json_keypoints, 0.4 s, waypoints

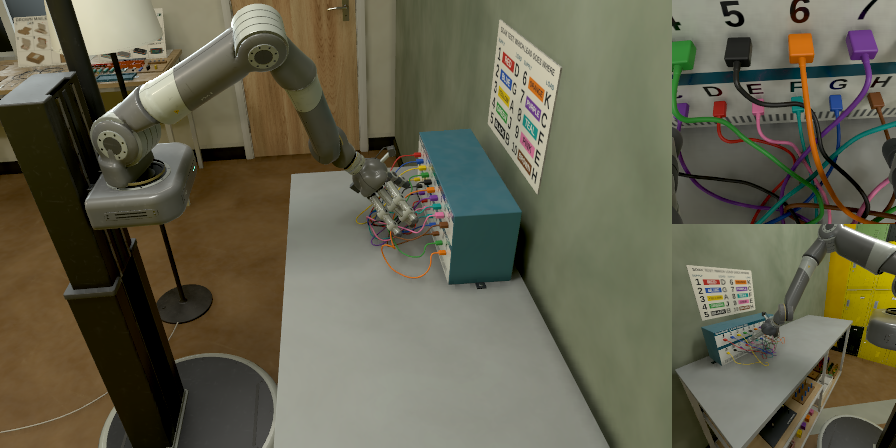R 719 118 115, 74 -3 -67, -11 -99 -7, 152, tips 0 -93 176, 30 125 157, 0 91 178, -30 124 157. Base. Camera 477 -1133 893, 3 83 -55, 100 -7 -5
{"arm": {"points": [630.4, 121.8, 195.6, 728.7, 203.4, 121.4, 710.0, 32.6, 108.9], "thumb": [0.0, -92.8, 175.8], "index": [30.3, 124.9, 156.6], "middle": [0.0, 90.8, 178.2], "ring": [-30.3, 124.5, 156.9]}, "base": [0.0, 0.0, 0.000]}

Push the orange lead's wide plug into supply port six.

{"arm": {"points": [623.5, 122.0, 216.8, 721.9, 203.5, 142.6, 703.0, 32.7, 130.1], "thumb": [0.0, -92.5, 175.5], "index": [30.3, 124.9, 157.6], "middle": [0.0, 91.0, 177.6], "ring": [-30.3, 124.6, 156.8]}}
